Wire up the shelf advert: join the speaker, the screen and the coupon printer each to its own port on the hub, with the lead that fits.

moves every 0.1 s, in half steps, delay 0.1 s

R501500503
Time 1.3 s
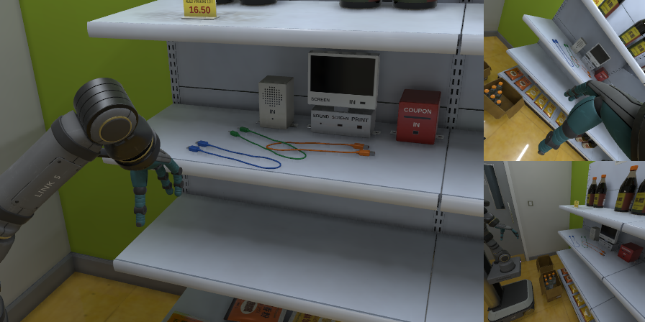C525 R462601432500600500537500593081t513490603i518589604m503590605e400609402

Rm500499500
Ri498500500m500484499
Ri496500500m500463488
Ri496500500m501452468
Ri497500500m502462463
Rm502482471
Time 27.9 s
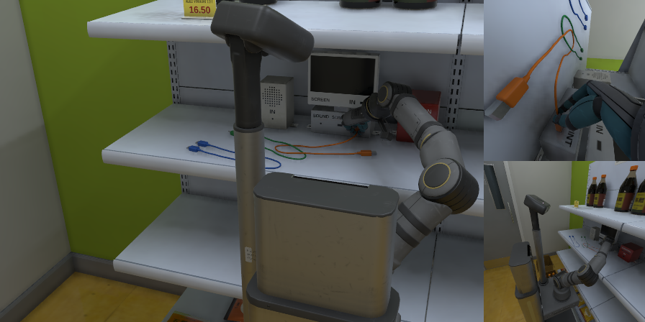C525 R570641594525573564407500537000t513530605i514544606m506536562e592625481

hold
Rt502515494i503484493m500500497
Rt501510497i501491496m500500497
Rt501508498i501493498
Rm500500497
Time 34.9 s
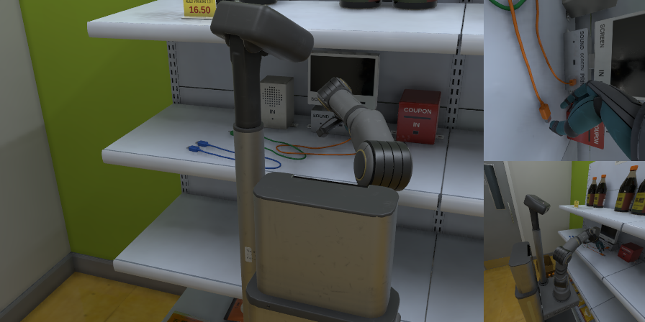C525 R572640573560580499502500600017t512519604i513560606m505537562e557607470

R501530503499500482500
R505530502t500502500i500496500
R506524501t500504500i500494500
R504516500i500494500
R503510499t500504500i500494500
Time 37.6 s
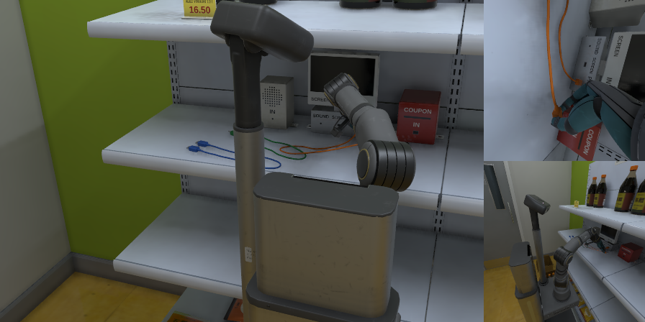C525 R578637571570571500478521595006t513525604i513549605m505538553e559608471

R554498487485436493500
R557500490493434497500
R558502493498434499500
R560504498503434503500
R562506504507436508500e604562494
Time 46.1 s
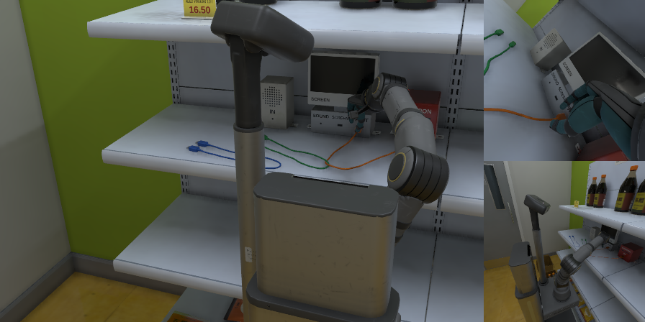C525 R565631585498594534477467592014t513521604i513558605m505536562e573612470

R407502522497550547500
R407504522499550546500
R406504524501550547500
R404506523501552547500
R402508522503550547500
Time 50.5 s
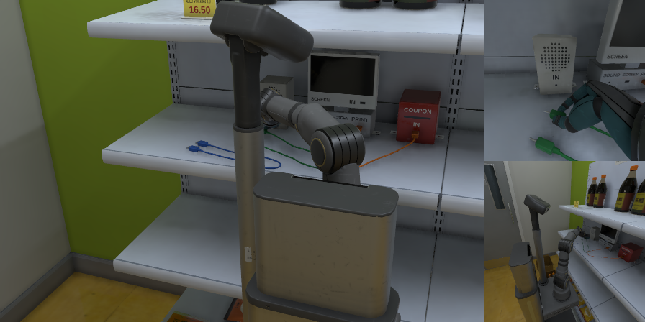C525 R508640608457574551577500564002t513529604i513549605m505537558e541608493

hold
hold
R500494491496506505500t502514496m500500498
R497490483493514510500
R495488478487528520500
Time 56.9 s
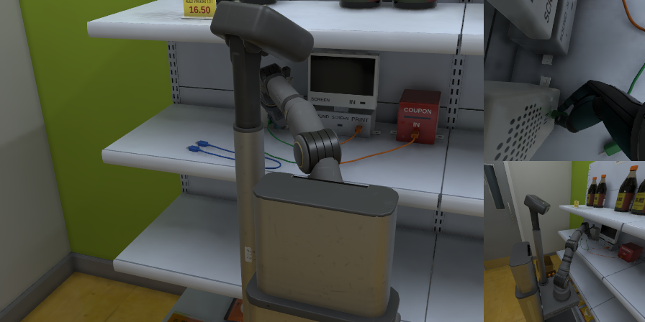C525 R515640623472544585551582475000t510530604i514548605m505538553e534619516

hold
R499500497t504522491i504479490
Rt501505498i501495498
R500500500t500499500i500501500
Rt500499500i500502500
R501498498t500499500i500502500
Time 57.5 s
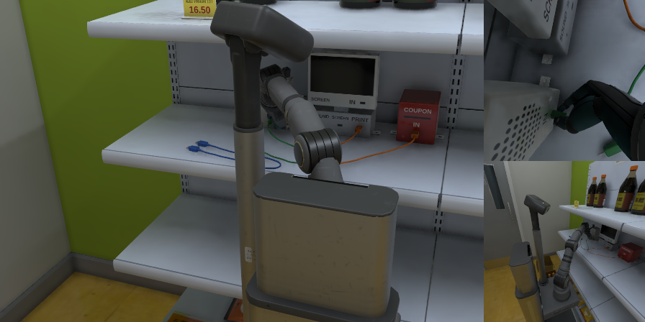C525 R515641623472544585551582475004t510527604i514550605m505538553e534619515

R502498496t500498500i500502500
R504494491t500494500i499506500m500500502
R508490486t502493500i499507500m500500503
R513486480t502495500i499505500m500499503
R517482477t502498500m500499506
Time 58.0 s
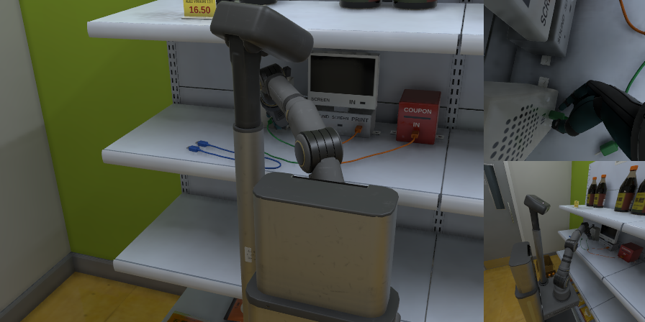C525 R516640621471544585551582475013t511521604i513556605m505538555e535618514

R511478466499494493500t501500500m500500504
R499472453497488483500m500501504
R484472442492478470500m500500502
R476474441490470458500m500500502
R469480447491464452500
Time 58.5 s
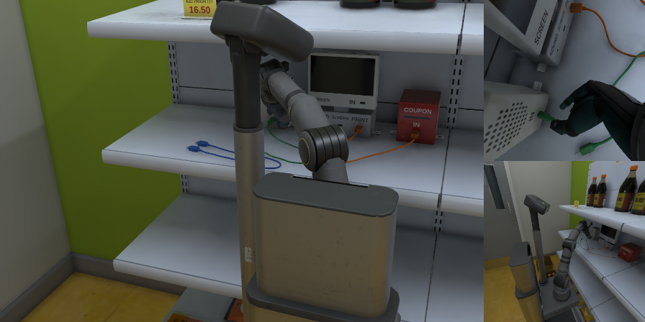C525 R516635612470549581563575478014t512521604i513557605m505537560e536613507

R468486455494462449500m500500502
R467492461499462449500
R465496465503462449500
R465500467507462450500
R464504468511460450500
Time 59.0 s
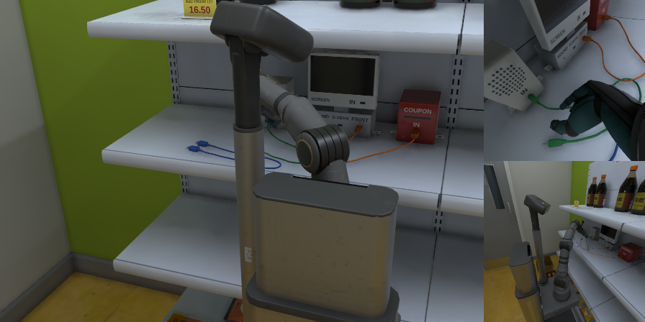C525 R508633602469563572590544500014t512521604i513557605m506537562e534611500

R463508470515460452500
R461510469516460455500
R463514470515466461500
R469516471514472469500
R478516477512480479500
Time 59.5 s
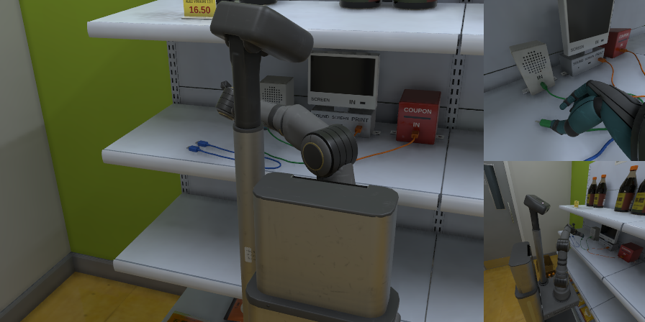C525 R499635595471565570595509530014t512521604i513557605m506537562e536608491

R482514481508486488500
R492510490
R497504497501498498500
hold
R502498501500500500500
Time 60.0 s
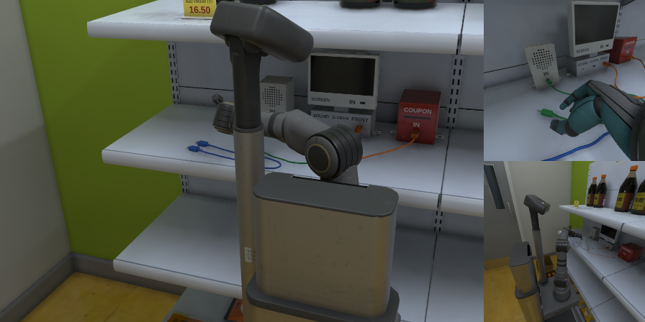C525 R496638592471564571593500538014t512521604i513557605m506537562e538607488

hold
R503500503
R506506520
R508514541500502500500
R510524557
R508528561
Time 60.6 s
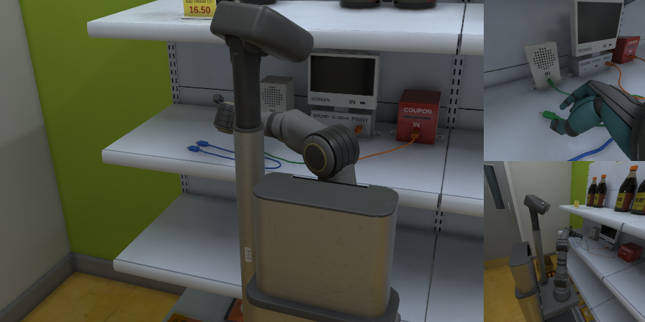C525 R497639596471564571593500537014t512521604i513557605m506537562e537608490

R506530546
R503528528t501502500i500497500
R501524512t500505500i500494500
R501516503
R502510501t500504500i500494500
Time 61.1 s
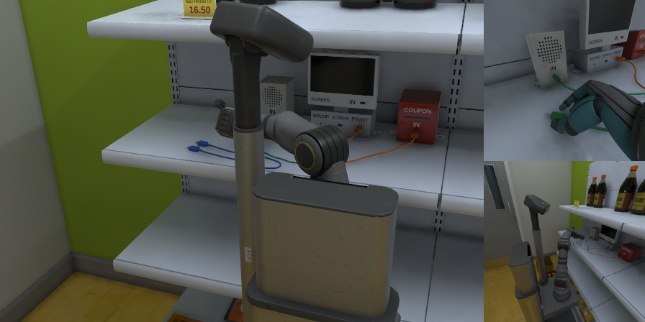C525 R497645604471564571593500537010t512523604i513554606m506537562e533610496

Rt500504500i501494500
Ri501494500
Rt500502500i501495500
Rt501504499i501494498m500500499
Rt501510497i501490496m500500497
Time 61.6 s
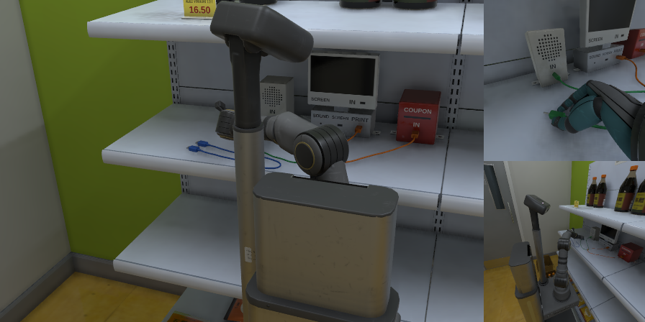C525 R497646604471564571593500537004t512526605i513549606m506537563e533610496

R502492501t501514495i502487494
R502482501m500500497
R503464499t501514496i502486495m500500497
R503452499
R503460499t502514496m500500497
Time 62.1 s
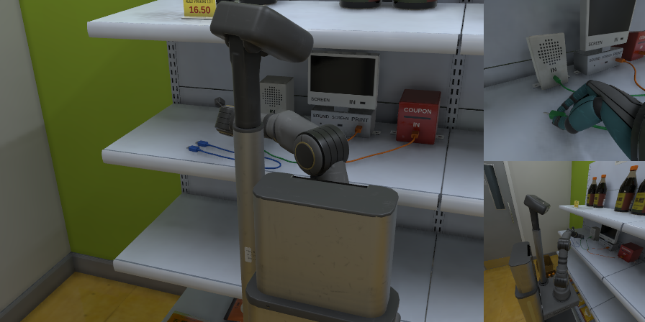C525 R497643604471564571593500537002t512527604i513548606m506537558e533610496

hold
hold
R502498501i503486494m500500498
hold
R504498500500502500500
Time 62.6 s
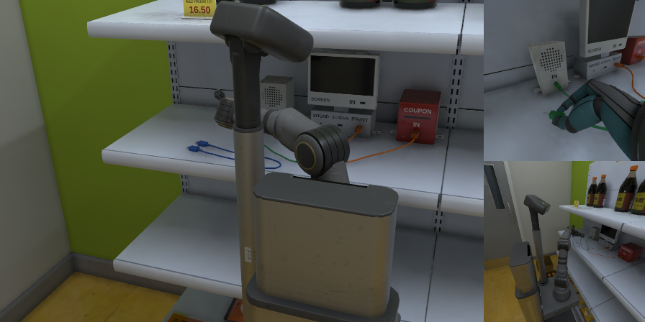C525 R497639604471564571593500537002t512527604i514547606m506537555e534610496

R515494491500508500500m500500498
R531490481500516500500
R556486468500528500500
R577486460500540500500
R592490460500550500500
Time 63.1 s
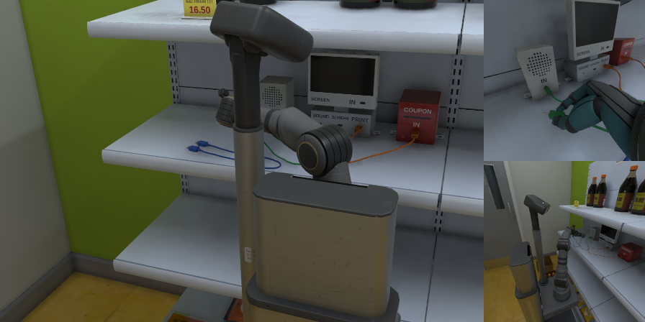C525 R504637600480564574596500526002t512527604i515547606m506537553e535609494

R599494465499556502500
R604502474499558502500
R608504485500558500500
R610510499500556500500t503514496m500501499
R610512514500552500500
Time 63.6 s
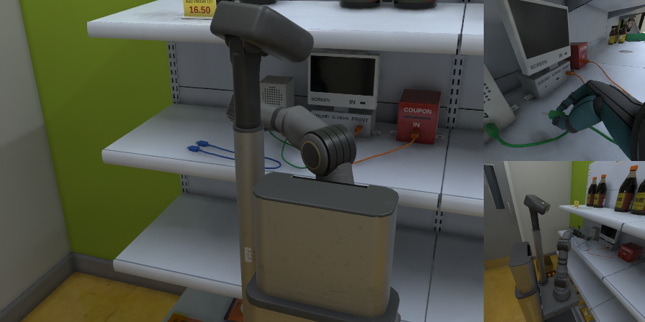C525 R526637594511564576599501485002t512527604i515547606m506537553e536608493

R597512533500542500500
R577512543500530500500
R550510544500516500500
R531506534500508500500t503514495
R515502520
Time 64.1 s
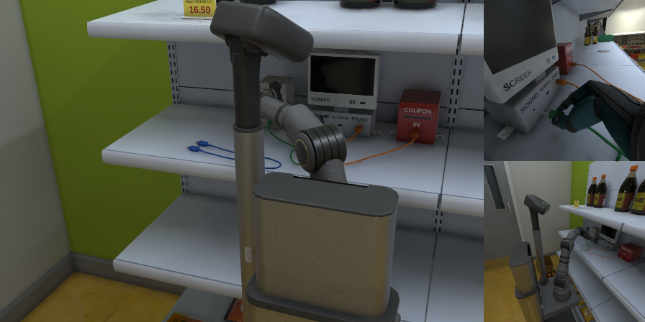C525 R545640602530564571592501460003t513527605i515547606m506538552e534612503

hold
hold
hold
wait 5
R502500501t504514495
R501500503
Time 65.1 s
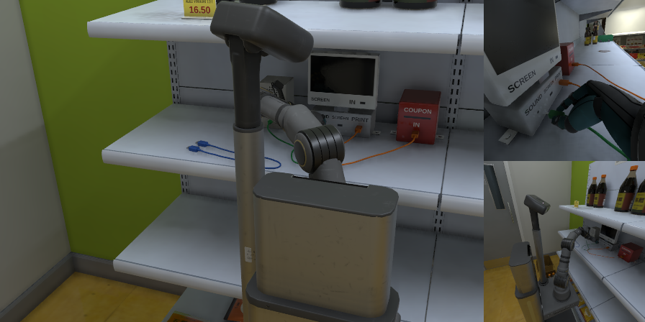C525 R545640603530564571592501460003t514527604i515547606m506538552e534613506

R502502505
R505500509
R508500512
R508500512
R508500512
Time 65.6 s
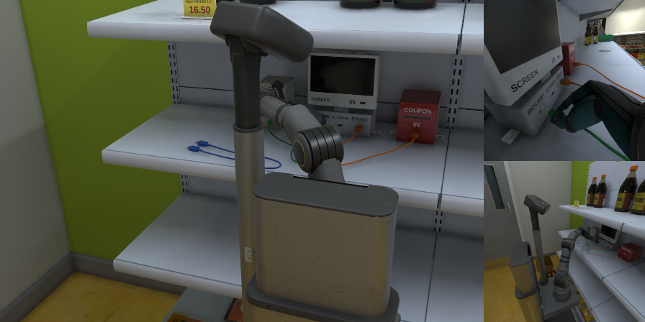C525 R546640605530564571592501460003t516527604i515547606m506538552e533614507

R508500512
R507498510t500514496
hold
R502500501
R502502501
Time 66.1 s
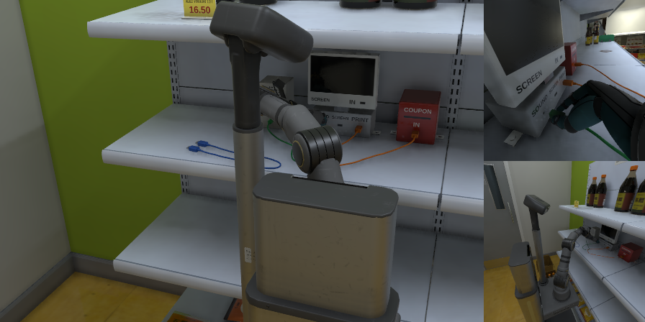C525 R546640606530564571592501460003t514527604i515547606m506538552e533615508

hold
hold
hold
hold
R503500499
R501502498
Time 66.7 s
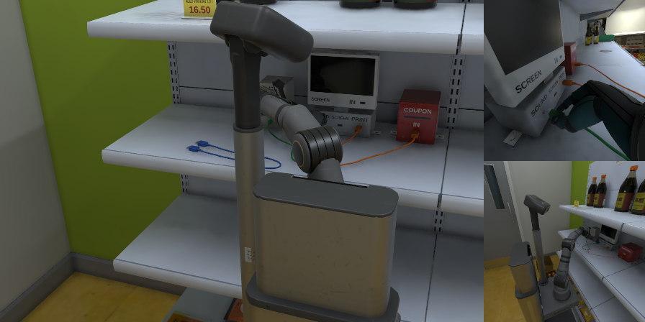C525 R546640606530564571592501460003t514527605i515547606m506538552e533614508

R499502497
R498502499
hold
hold
hold
Rt502515495i500487495
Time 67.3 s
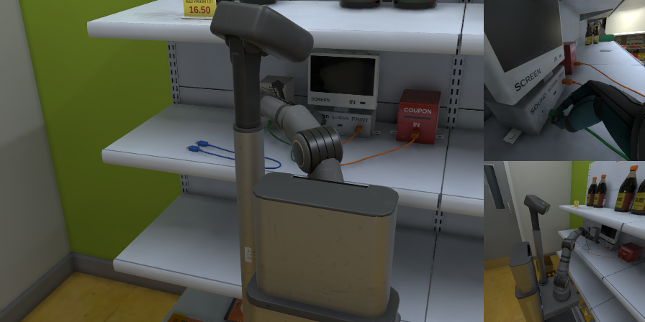C525 R546640606530564571592501460003t515527605i515547606m506538552e533614508

R504498502
R505498504
R505498509
R507500510
hold
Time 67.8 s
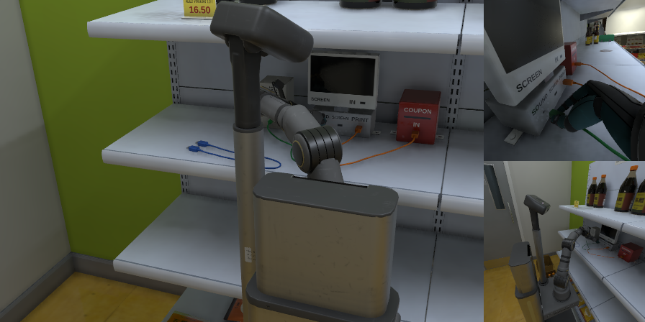C525 R546640606530564571592501460003t515528604i513548606m506538552e533615508

R506502507
R502500501
hold
hold
hold
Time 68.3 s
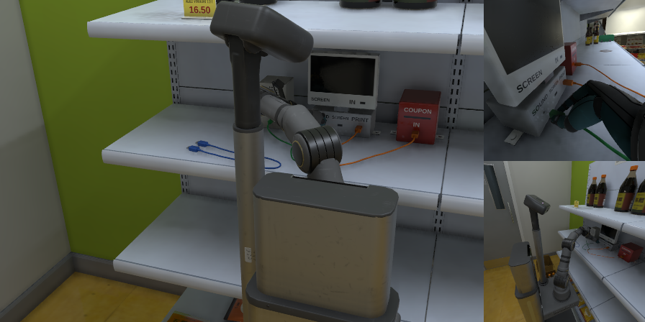C525 R546640606530564571592501460003t515528604i513548606m506538552e533615508

hold
Rt500514495
R504502502
R503502499
R501502498
R499502497
R498502499
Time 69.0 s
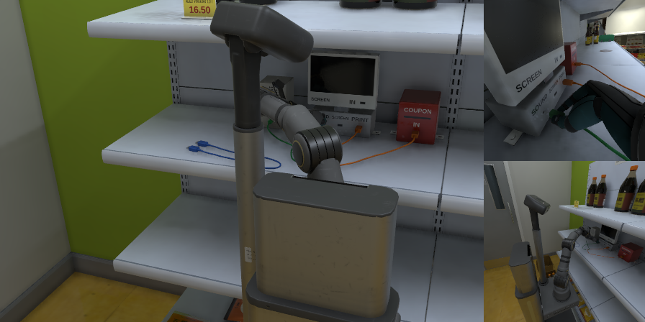C525 R546640606530564571592501460003t514528604i513548606m506538552e533614508

R500502500
hold
hold
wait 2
R504498502
R504496506
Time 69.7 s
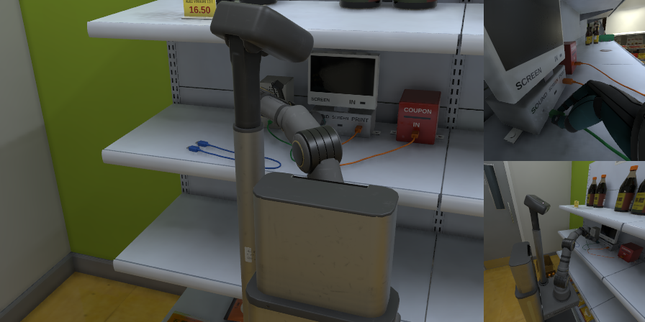C525 R546641606530564571592501460003t514528604i513548606m506538552e533615508

R505498509t499513495
R506498507
R505500504
hold
hold
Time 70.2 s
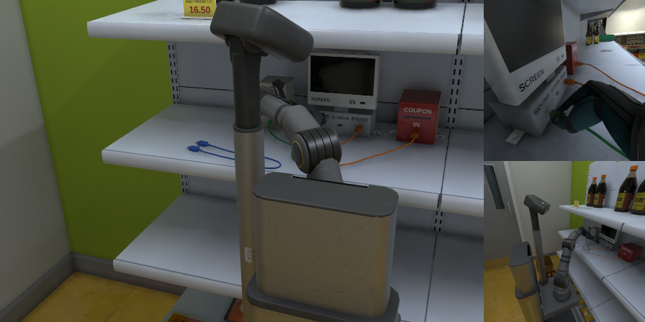C525 R546640607530564571592501460003t513528604i513548606m506538552e533615509

hold
R503500503t501517493i503481492m500500501
R504500506500504500500t503527487i506472485
R504500511500508500500t504531484i507468481
R504502515500510500500i504467480
R506502516500508500500
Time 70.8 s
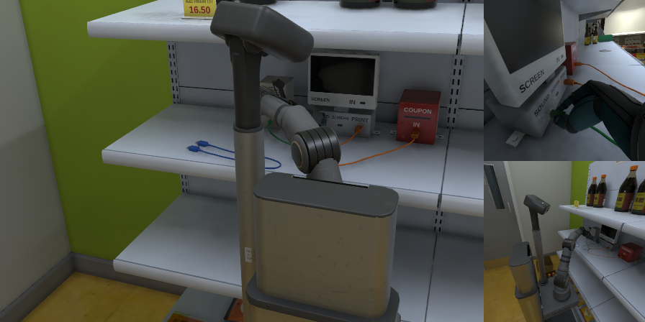C525 R547640607532564570591501458001t512529603i514548606m506538553e532616510

R506502516500506500500
R506502516i507468481
R507504519500502500500
R509504519
R507506519500502500500
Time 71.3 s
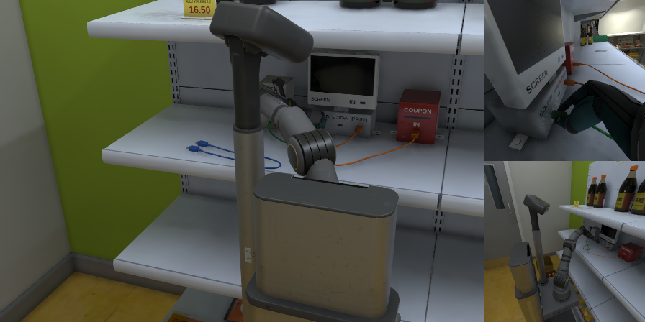C525 R547640609535564568588501453001t510530603i513548606m506538553e531619514

Rt509529485
R503504512
R505502509499496502500
R504502506499494502500
R503502499500492500500
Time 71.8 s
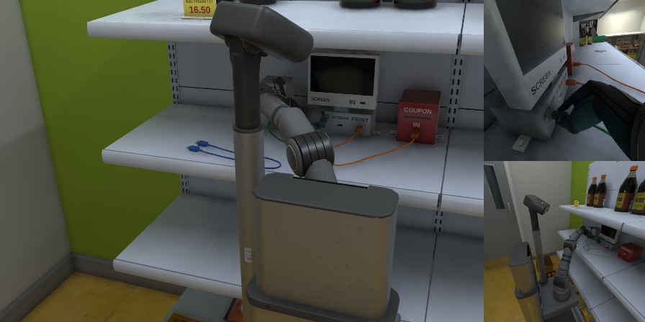C525 R547640610536564568588501452000t509530603i513549606m506538553e530620516

R502502496500492500500t510529485
R500502491500492500500
R500502491500494500500
hold
hold
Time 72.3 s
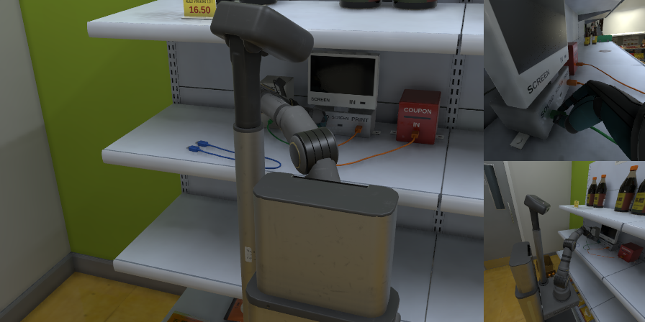C525 R547640610532564570590501457001t513529604i513548606m506538553e532617512

hold
Rt504522490i505476488
R501500498t501507498i501493498
Rt500499500i500501500
R501498498t500499500i500501500
Rt500498500i500501500
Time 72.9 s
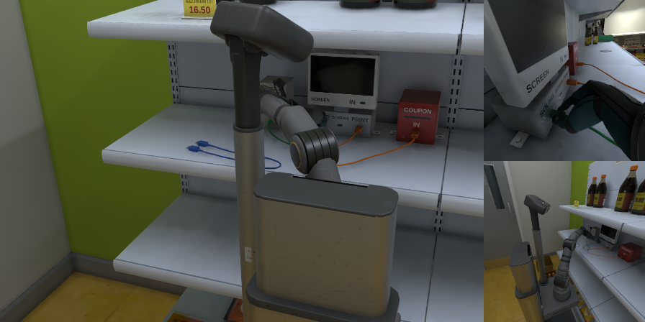C525 R547640609532564570591501458004t514528604i513550606m506538553e532617512

R501496498t500498500i500502500
R501492494t500494500i500507499m500500502
R496486489499498502500t499493500i499509498m500499504
R481478478500488500500t499496500i499506499m500499506
R462472468500476500500i499502500m500499503
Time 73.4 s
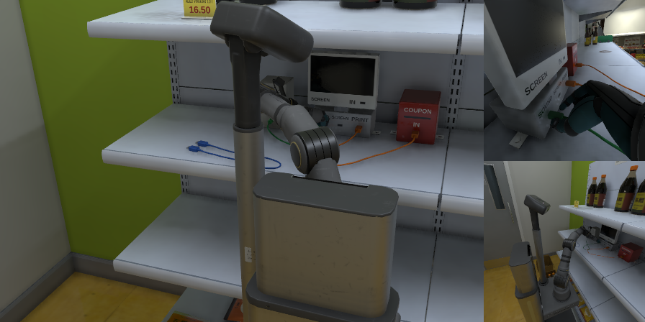C525 R546639608531564570591501458013t513522604i513557605m506537556e532616511

R436468458500460500500t500498501i500502501m500500505
R419468455500446500500i500501500m500499503
R409472459500436500500
R406478465499432502500m499500502
R406482469499432502500
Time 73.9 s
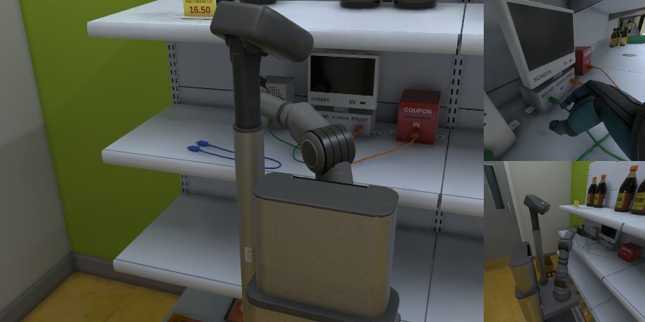C525 R530632600505564577600500493016t513519605i512559605m506536561e537609496

R407486473499432502500
R406488475500430500500
R407492478500430500500
R404494479500432500500
R401496482499432502500
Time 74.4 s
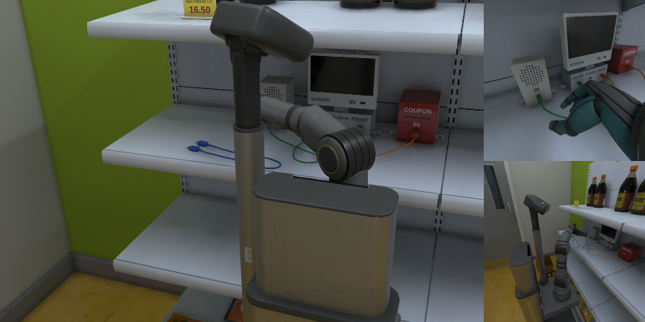C525 R507630593466564569589500545017t513519605i512560605m505536562e543606483

R396500482499432502500
R394504483500434500500
R400508484502442501500
R413512485502454501500
R435512488499470502500
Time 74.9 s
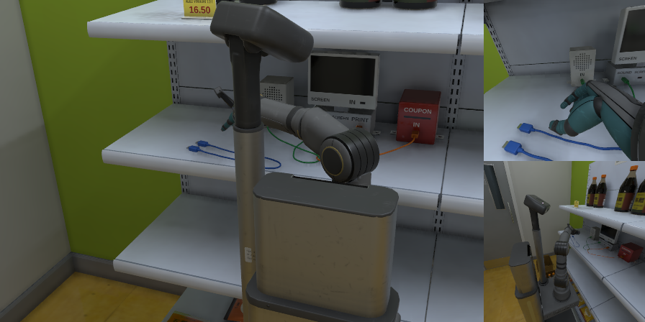C525 R483631588438564545558500581017t513519605i512560605m505536562e544606481

R456512491499484502500
R478506495499492502500
hold
hold
hold
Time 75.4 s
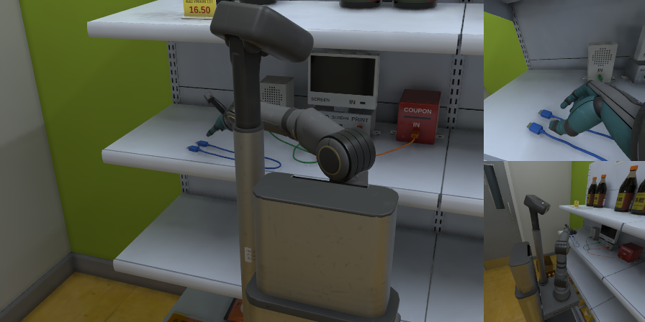C525 R475633586433564538549500587017t513519605i512560605m505536562e543606482

hold
hold
R504500502
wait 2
R495506515500504500500
R486516531500506500500
R473530549500508500500
R467540558500508500500
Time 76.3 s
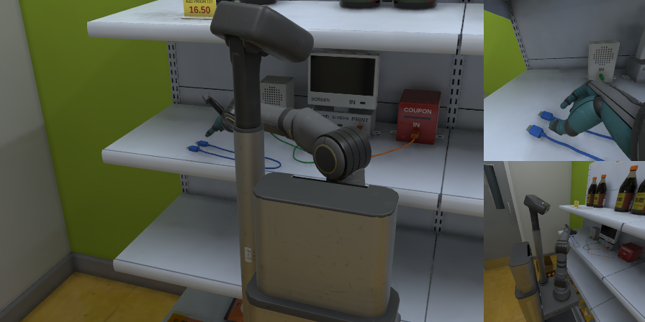C525 R473635590434564539551500586017t513519605i512560605m505536562e541606485

R468544556500508500500
R475540546501506498500
R484534530
R491530516t500504499i500498500
R495524506t500507499i500496500
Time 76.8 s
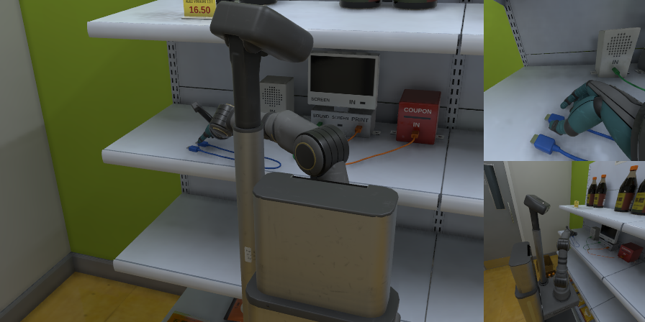C525 R467643600436565542555500584017t513519605i512560605m505536562e533610495

R499516502
R502508501t500504500i500496500
Rt500503500i500496500
Ri500496500
Rt499503500i500495500
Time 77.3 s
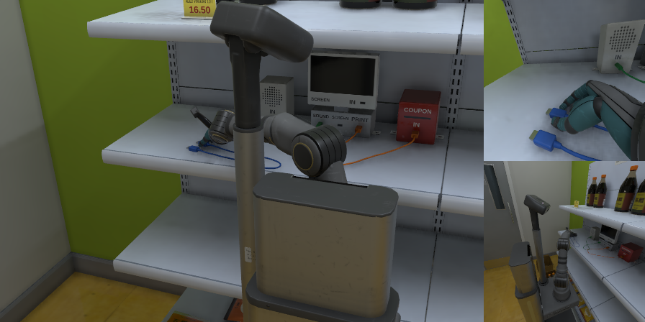C525 R467647600436565542555500584007t513526604i513555605m505536562e532610496

Rt500503500i501495500
Rt500502499i501497499
R502492501t501507497i501492497m500500498
R502482501t501513496i501488496m500500497
R502464501
